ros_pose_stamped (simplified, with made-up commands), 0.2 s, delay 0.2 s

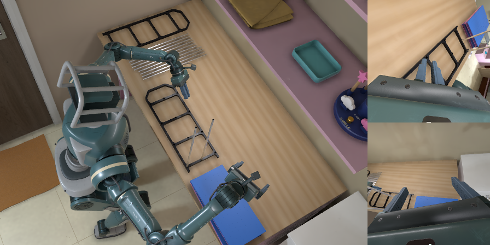R 513 -413 446, 74 36 -57, 44 -90 0, 110. L 502 185 97, 20 -65 -73, -65 -65 40, 13. Base. Camera 8 -785 1728, 23 44 -87, 94 -32 8
right_pose: {position: {x: 0.5131, y: -0.4129, z: 0.4463}, orientation: {x: -0.863, y: -0.200, z: -0.452, w: 0.103}}
right_gripper: {position: 0.1100}
left_pose: {position: {x: 0.5018, y: 0.1849, z: 0.0967}, orientation: {x: 0.882, y: -0.297, z: 0.214, w: 0.297}}
left_gripper: {position: 0.0130}
base: {forward: 0.0000, left: 0.0000, turn_left: 0.000}

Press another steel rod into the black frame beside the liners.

right_pose: {position: {x: 0.5131, y: -0.4130, z: 0.4463}, orientation: {x: -0.863, y: -0.200, z: -0.451, w: 0.103}}
left_pose: {position: {x: 0.4646, y: 0.2801, z: 0.0696}, orientation: {x: 0.975, y: -0.119, z: 0.075, w: 0.170}}
